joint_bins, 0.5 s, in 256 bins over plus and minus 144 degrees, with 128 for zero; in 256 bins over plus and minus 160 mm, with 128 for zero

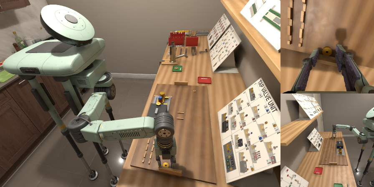R joints 83 99 -80 91 -80 100 -95, 655 -328 51, -1 0 -100, 97 24 0, 44. Torso joints 610. Base. Camera 723 -694 727, -28 75 -60, 96 26 -12

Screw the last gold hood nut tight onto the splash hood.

128 128 128 129 128 128 128 93 128 128 128 128
